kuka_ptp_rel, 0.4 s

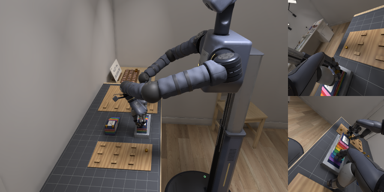R joints 46 48 -77 100 86 -46 -49, 424 -122 53, 1 2 -100, 4 100 2, 68, tips 15 5 124, 24 88 125, 6 88 125, -10 41 66, -22 39 59. L joints 72 8 -100 69 -88 105 24, 453 71 92, 0 -1 -100, 77 -64 1, 7, tips 16 -36 124, 23 -57 125, 6 -60 125, -10 -42 56, -22 -42 51. Torso joints 876. Base. Camera 390 1066 802, 3 -88 -47, -100 -3 0

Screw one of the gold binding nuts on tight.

R: PTP_REL {A1 0.02, A2 -0.06, A3 0.00, A4 -0.07, A5 0.02, A6 -0.03, A7 -0.01}
R: GRIP(69.5)
L: PTP_REL {A1 5.06, A2 -1.08, A3 -10.13, A4 14.62, A5 -15.11, A6 -2.46, A7 -25.95}
L: GRIP(0.0)
